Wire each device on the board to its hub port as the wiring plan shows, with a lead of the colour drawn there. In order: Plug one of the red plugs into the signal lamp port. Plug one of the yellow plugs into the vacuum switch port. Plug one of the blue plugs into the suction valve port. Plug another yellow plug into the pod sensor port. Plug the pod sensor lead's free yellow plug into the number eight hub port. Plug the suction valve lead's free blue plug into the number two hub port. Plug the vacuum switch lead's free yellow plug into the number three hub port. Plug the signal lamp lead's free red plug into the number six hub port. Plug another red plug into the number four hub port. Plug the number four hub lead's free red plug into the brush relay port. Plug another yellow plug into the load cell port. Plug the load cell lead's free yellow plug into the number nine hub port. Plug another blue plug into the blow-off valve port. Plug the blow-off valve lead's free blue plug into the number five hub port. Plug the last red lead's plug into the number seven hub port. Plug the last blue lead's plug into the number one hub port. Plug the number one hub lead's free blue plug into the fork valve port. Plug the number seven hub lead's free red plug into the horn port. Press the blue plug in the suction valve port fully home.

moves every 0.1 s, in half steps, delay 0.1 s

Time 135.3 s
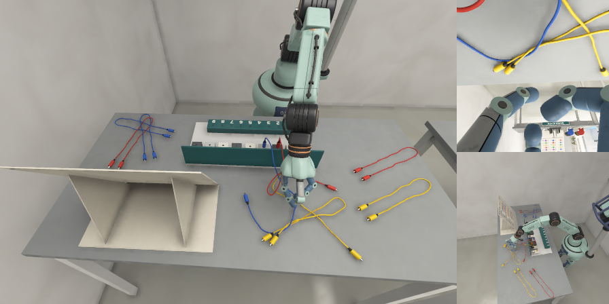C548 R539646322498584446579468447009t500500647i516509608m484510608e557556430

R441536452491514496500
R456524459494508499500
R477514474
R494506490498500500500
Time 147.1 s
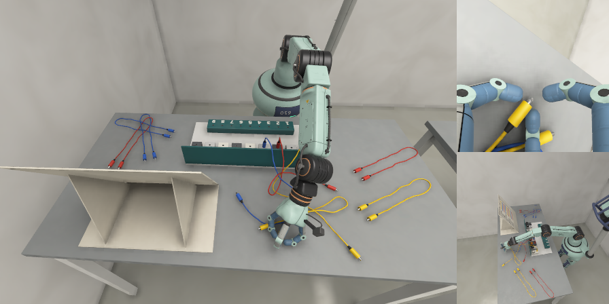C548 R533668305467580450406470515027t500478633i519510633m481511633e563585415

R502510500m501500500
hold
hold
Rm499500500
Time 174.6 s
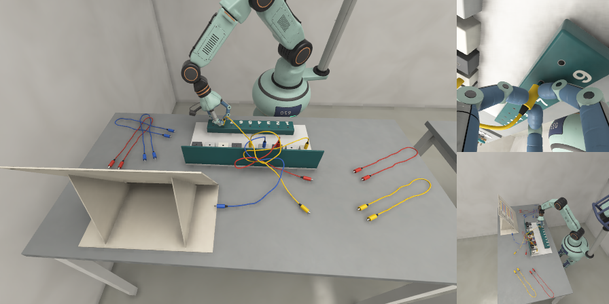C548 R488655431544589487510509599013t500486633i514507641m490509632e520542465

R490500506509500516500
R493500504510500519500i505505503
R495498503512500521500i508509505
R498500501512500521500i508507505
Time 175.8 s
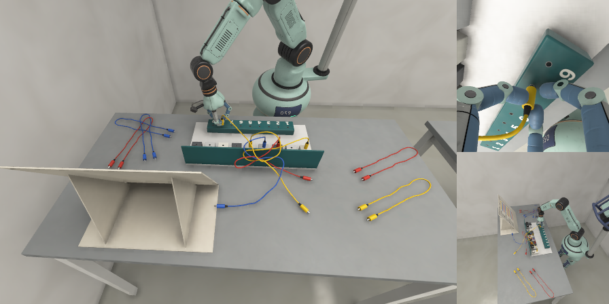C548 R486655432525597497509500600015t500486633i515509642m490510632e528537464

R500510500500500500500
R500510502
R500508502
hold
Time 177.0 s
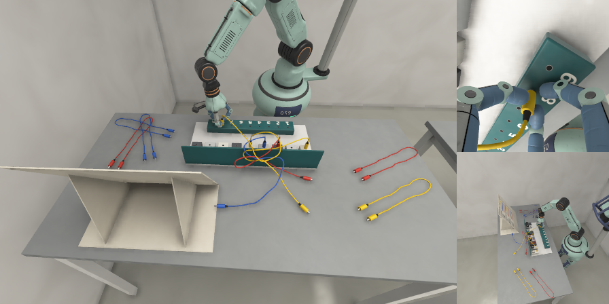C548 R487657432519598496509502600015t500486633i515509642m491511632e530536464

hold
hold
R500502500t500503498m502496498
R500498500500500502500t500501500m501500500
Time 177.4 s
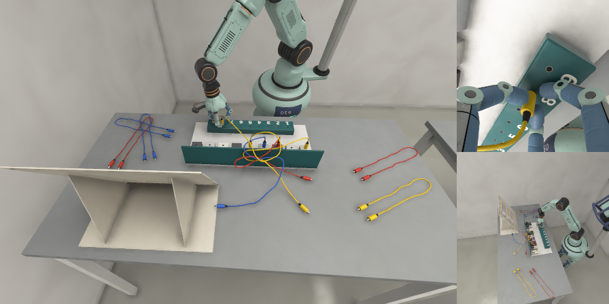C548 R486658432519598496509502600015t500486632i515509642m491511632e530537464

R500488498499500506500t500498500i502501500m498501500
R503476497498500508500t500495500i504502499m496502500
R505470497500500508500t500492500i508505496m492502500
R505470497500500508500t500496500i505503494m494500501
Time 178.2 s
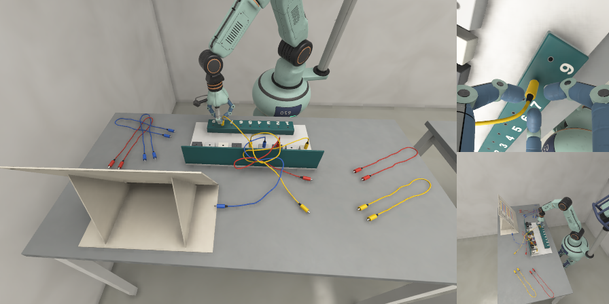C548 R487651432512599495509504600024t500481633i519511634m484511633e536532467

Rt500505500i494496498m504497500
R505500497498500501500m504497500
R509500496497500503500i495497500m504497500
R507500497t500504500i496498500m504497500
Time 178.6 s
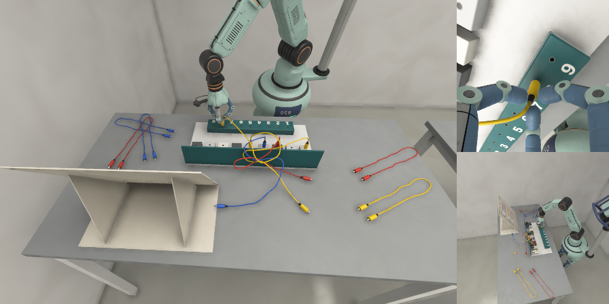C548 R487651431511599494508505600015t500485633i514507632m487508633e536532467

R502500499t500504500i496498500m504497500
Rt500504500i495498500m504497500
Rt500505500i495498500m505497500
R500502500t500505500i495497500m505498500
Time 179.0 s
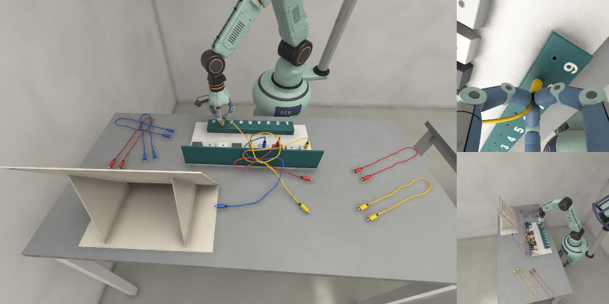C548 R488651431510599494508505600005t500490633i509505633m491505633e537531467

R498506501t500505500i495497500m503499500
R497512505t500503498i496497497m504497497
R497518505t500505496i494496495m507496495
R497522503m507495495
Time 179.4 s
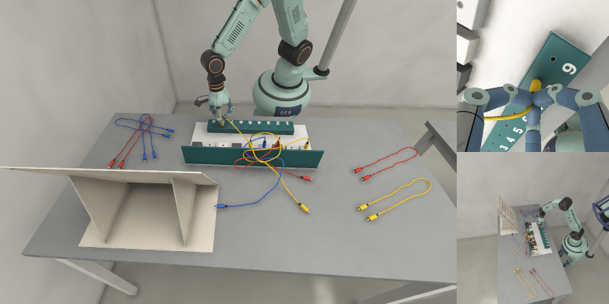C548 R488652431510599494508505600002t500491633i507504634m492505633e537531467

R500520502i493496495m508495495
R500516502t500506497
R500518500i492495495m509494495
Rt500507497i491495494m510494494
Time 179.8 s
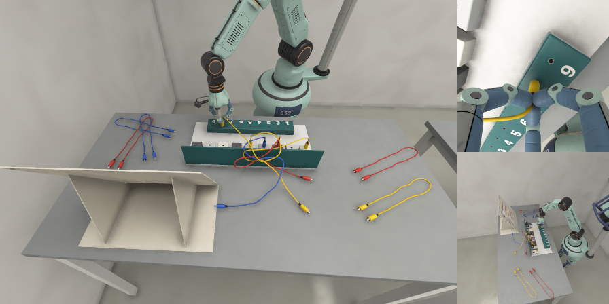C548 R487653432510599494508505600002t500491632i507504633m492505633e536532466

hold
Rt500508496i490494493m511493493
Ri489493492m512493492
Rt500509495m513492491
R500522500i488493491
R500526500t500510494i487492490m514491490
hold
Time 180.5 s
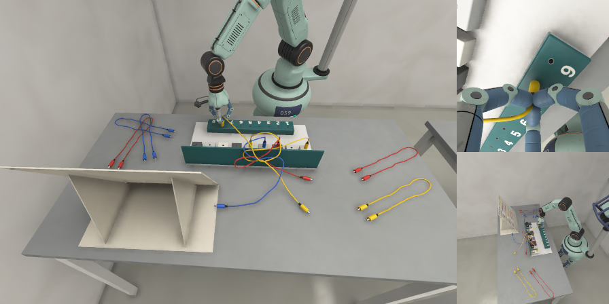C548 R487653432510599494508505600002t500491632i507504632m491505633e536532466

hold
R500510500m515491490
R500496500t500504500i494496497m508495497
R500488500t500486508i511506506m490505506
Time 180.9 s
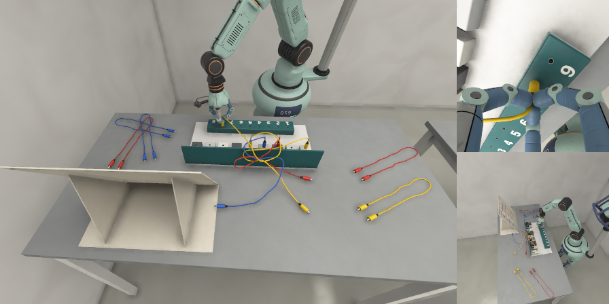C548 R487653432510599494508505600002t500491632i507504633m492505633e536532466

R498478501t500473510i526515510m475514510
R496460501t500472508i529517510m472516509
R496442501t500481503m481511505
R497430503t500492501
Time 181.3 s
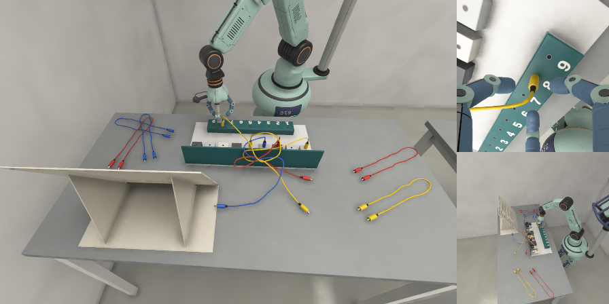C548 R487646432510599494509505600055t500465642i530518643m469518643e538530468

R495426503
R497454503i501500500
Rt500498500
hold
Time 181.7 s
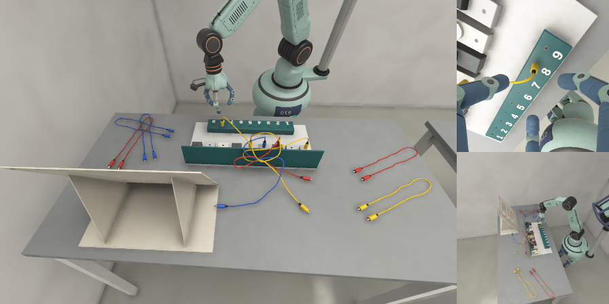C548 R486634433510599494508505600065t500460643i536521643m465520644e543526472

hold
R503478488501496504500t500502497i495497493m505497493
R506456473502490511500t500509493i489494489m510494489
R513450443504486517500t500513490i490494491m510495491
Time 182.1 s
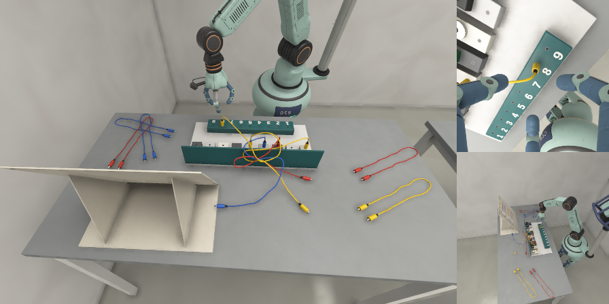C548 R486630430507600495505505600055t500463640i530517637m470517638e546525473

R519460416505482522500i491495495m509495495
R525474393507478524500i492496498m508496498
R526486381508478527500t500502499i495497499m505497499
R526498379506480526500t500503500i496498500m504498500
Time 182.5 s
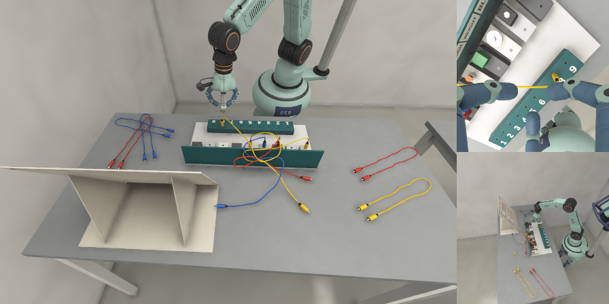C548 R490624412492600500491500600035t500473633i521512632m479512633e551525469

R526506377506478526500t500506500m502499500
R526514381505478524500t500500499i497498499m503498499
R526520381505480524500t500502497i492495496m508495496
R524528378504480526500t500501499i498499499m502498499
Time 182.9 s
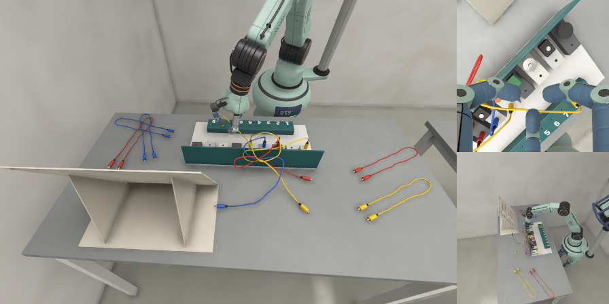C548 R496626383471596502475490596025t500475632i516509631m484509632e552535452

R521534382504480526500t500506498i495497497m505497497
R519542383505480524500t500502501i504503502m496503502
R516548387505480524500
R513556392505480524500t500499502
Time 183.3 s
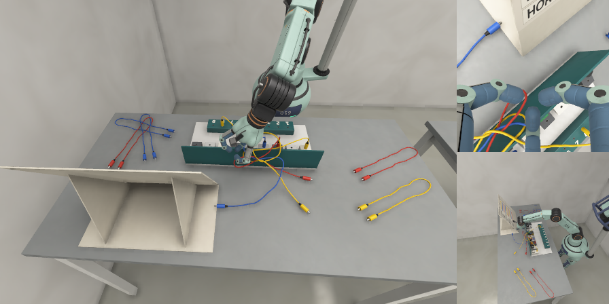C548 R499632360456590501465482592021t500479631i515509631m485509631e554546439

R507566397505480524500
R499574418504484519500
R490578438503486515500
R484572461502490511500m499500500
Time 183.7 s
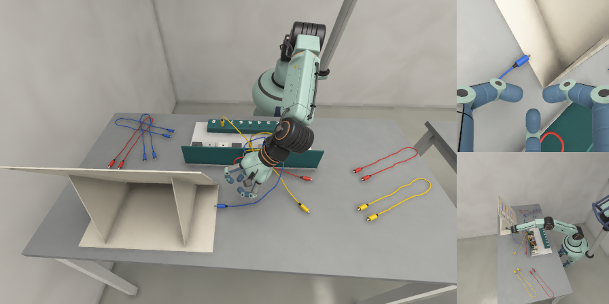C548 R500646340443582499458472586026t500479633i518511632m482511632e555568423

R482558481
R486532497
R494512501
hold
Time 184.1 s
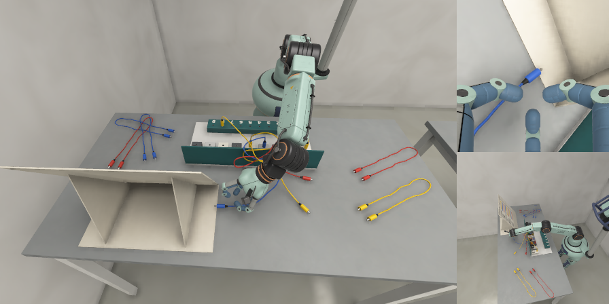C548 R497656336440580497456470585027t500479633i518511632m481511632e554580418

hold
R484530500500508500500
R469556499500516498500
R459554499500512498500
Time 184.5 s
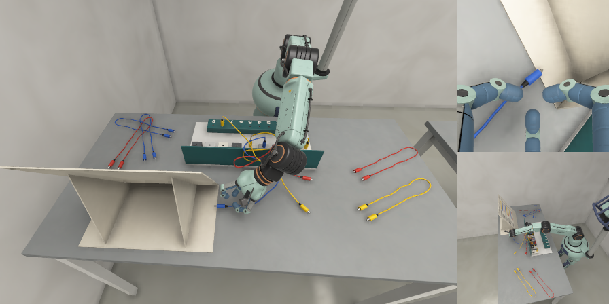C548 R494662336441581501461470587027t500479633i518511632m481511632e552588417

R457534500
R469520501
R484514500
R492512500
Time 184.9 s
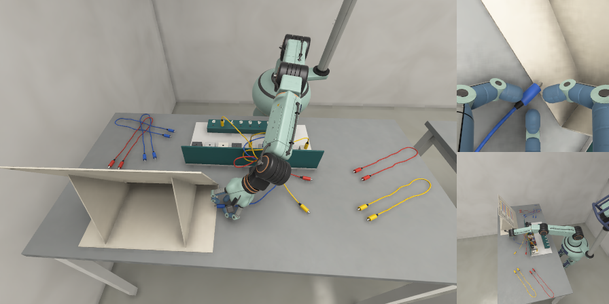C548 R488667336441581502462470588027t500479633i518511632m481511632e548596416

R496510499
R498512500
R500512500
R500512502
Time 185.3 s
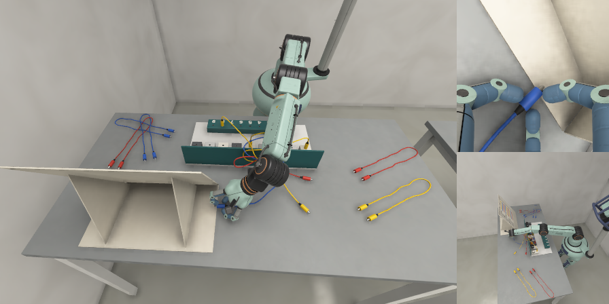C548 R487669336441581501462471588026t500480632i518511632m482511632e548598416

hold
hold
Rt500504501i496497501m503497501
hold
Rt500505500i496497500m503497500
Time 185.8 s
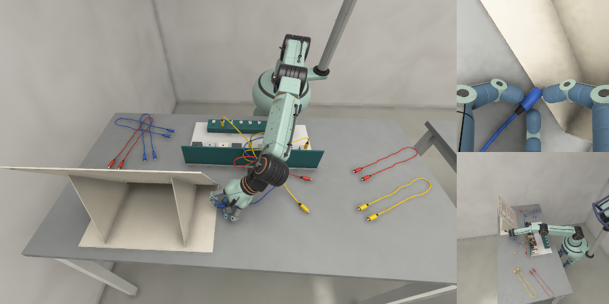C548 R487669336441581501462472588025t500480632i517510633m482511632e548598416

Rt500504500i495497500m504497500
Rt500504500i495497500m504497500
Rt500501500i495497500m504497500
R498510501t500500499i497498498m501498498
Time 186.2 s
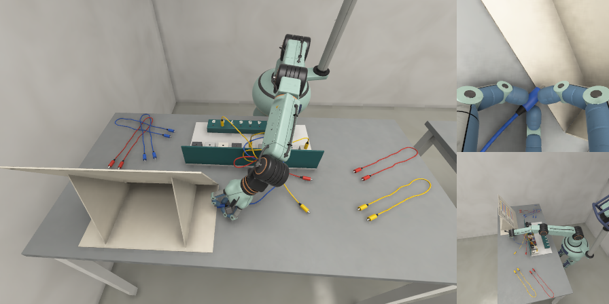C548 R487669336441581501462471588014t500486633i513507633m487509633e548598416

Rt500502497i495497496m503497496
hold
R500506502i495498498m503497498
R502500500m504497498
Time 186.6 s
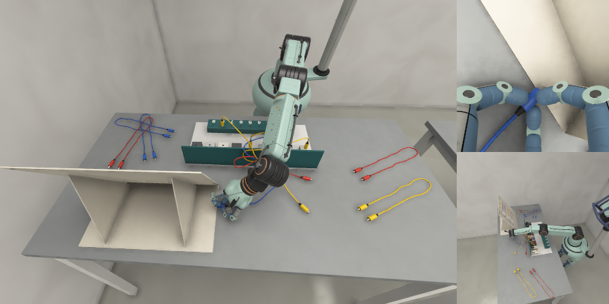C548 R487669336441581501462471588013t500485632i512506631m488508632e548598416

R512492501t500504498m504496497
R527482500m505496496
R543466500t500505498m506495496
R564448498i499499500
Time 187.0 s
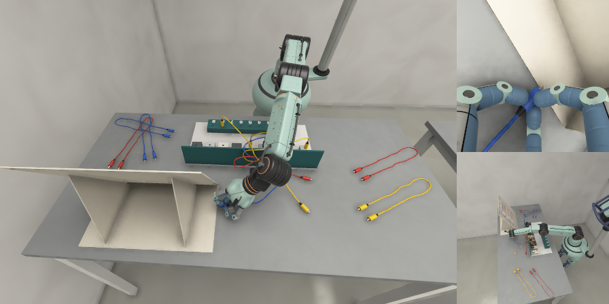C548 R490667336441581502462471588011t500485632i509505631m488509632e549595416

R558452499m505494495
R531474499t500505497m506493495
Rm505493495
hold
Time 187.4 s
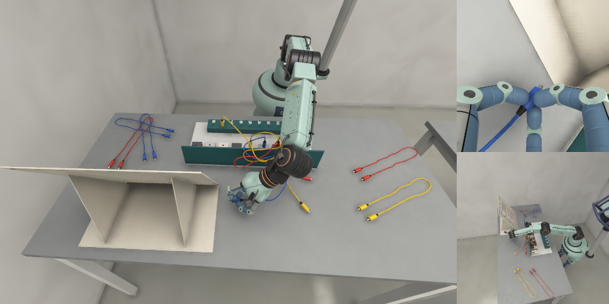C548 R500659336441581501462471588010t500486632i509505631m488509633e555586417

R500500500
Ri506503504
Ri502501503
Ri500500502
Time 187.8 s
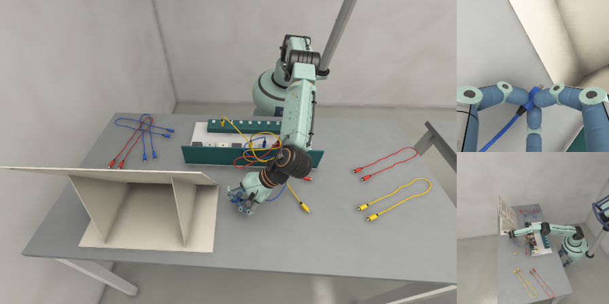C548 R500659336441581502462470588011t500486632i509505631m488509633e555586416

Ri497499501
Ri496499501
hold
hold
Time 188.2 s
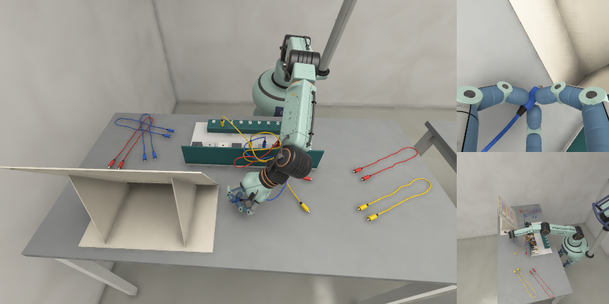C548 R500659336441581502462470588012t500486633i510506635m488509633e555586416

hold
hold
hold
hold
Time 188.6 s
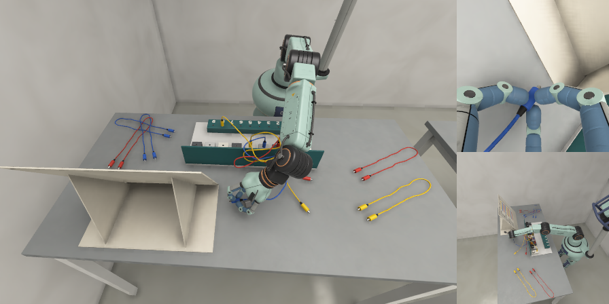C548 R500659336441581502462470588011t500486633i509506636m488508633e555586416

hold
hold
hold
R512482509i506502504
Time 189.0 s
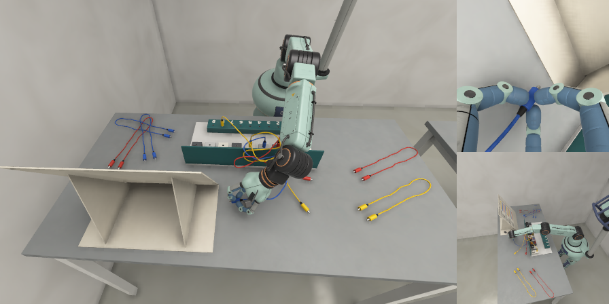C548 R500659336441581502462470588010t500486632i509506635m488508632e555586416

R526460520499502496500i508502504
R539442534496504491500i509502505
R547436546495506485500i504502503
R554432562496508481500i500501502
